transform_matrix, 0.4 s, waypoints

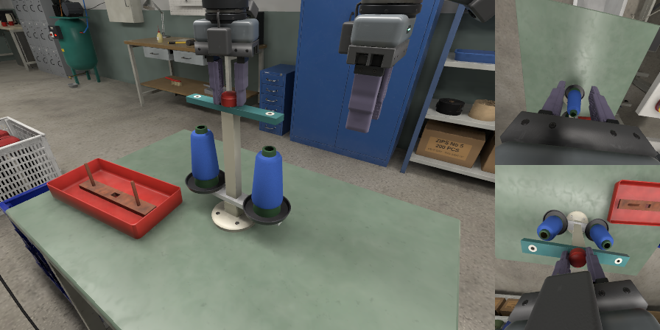R 523 15 1027, -2 -1 -100, 21 -98 0, 33. L 545 244 1037, 0 0 -100, 99 -16 0, 46. Base. Camera 930 255 1171, -76 -38 -52, -45 90 -1
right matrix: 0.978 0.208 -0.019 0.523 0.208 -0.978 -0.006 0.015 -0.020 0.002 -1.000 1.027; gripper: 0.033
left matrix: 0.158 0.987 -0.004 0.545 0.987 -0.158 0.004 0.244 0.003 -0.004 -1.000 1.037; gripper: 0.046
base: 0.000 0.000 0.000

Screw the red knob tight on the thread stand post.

right matrix: 0.988 0.151 -0.025 0.521 0.151 -0.989 0.001 0.016 -0.025 -0.005 -1.000 1.026; gripper: 0.000
left matrix: 0.158 0.987 -0.004 0.545 0.987 -0.158 0.004 0.244 0.003 -0.005 -1.000 1.037
